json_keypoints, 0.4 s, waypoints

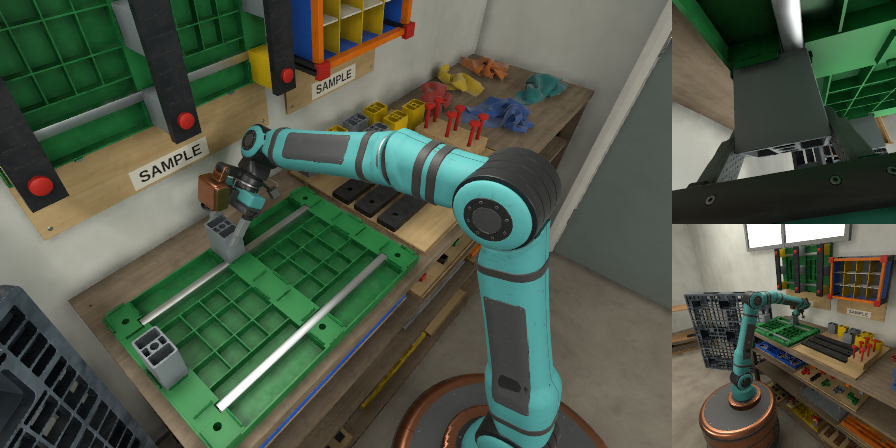R 769 247 91, -7 68 -73, -100 -10 0, 76. Camera 88 510 788, 53 -48 -70, -67 -74 1
{"arm": {"points": [776.8, 165.2, 178.9, 816.3, 251.4, 91.1, 720.9, 242.0, 91.3]}}

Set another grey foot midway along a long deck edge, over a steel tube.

{"arm": {"points": [776.7, 165.5, 178.3, 823.8, 252.3, 90.4, 713.5, 241.5, 90.6]}}
